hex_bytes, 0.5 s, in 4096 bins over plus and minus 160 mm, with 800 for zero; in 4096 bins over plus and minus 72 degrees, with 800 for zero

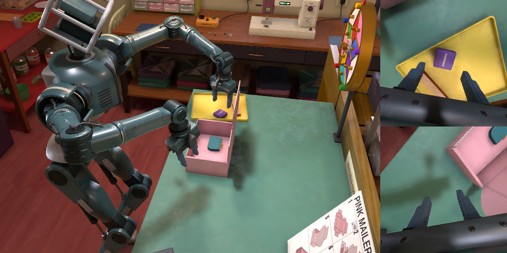R -7 826 928, 21 97 10, 65 -21 73, 50. L 139 908 1396, 0 100 1, -72 -1 69, 71. Base. Camera 1848, 0 60 80, 100 1 0

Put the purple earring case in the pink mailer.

8008008008008008008B38118119FC80080080059B800800800
